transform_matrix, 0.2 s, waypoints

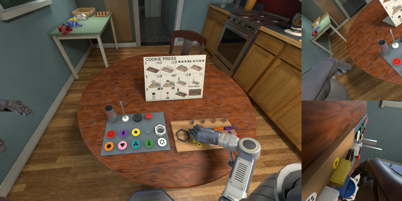R 425 -282 801, 85 2 -53, -3 100 0, 35, tips 15 12 124, 15 81 125, 7 43 74, -10 40 66, -21 39 60. L 322 370 1082, 0 0 -100, -100 0 0, 96, tips 15 12 123, 21 -106 124, 4 -106 125, -13 -107 122, -28 -104 102. Base. Camera 111 -5 1391, 68 -6 -73, -8 -100 0
right matrix: -0.530 -0.032 0.848 0.425 -0.021 0.999 0.024 -0.282 -0.848 -0.005 -0.530 0.801; gripper: 0.035; thumb: 0.015 0.012 0.124; index: 0.015 0.081 0.125; middle: 0.007 0.043 0.074; ring: -0.010 0.040 0.066; little: -0.021 0.039 0.060
left matrix: 0.001 -1.000 0.001 0.322 -1.000 -0.001 -0.002 0.370 0.002 -0.001 -1.000 1.082; gripper: 0.096; thumb: 0.015 0.012 0.123; index: 0.021 -0.106 0.124; middle: 0.004 -0.106 0.125; ring: -0.013 -0.107 0.122; little: -0.028 -0.104 0.102
base: 0.000 0.000 0.000

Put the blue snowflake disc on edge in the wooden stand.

right matrix: -0.533 -0.026 0.846 0.425 -0.012 1.000 0.023 -0.282 -0.846 0.002 -0.533 0.800; gripper: 0.037; thumb: 0.015 0.010 0.124; index: 0.015 0.082 0.125
left matrix: 0.000 -1.000 -0.002 0.322 -1.000 0.000 -0.001 0.369 0.001 0.002 -1.000 1.082
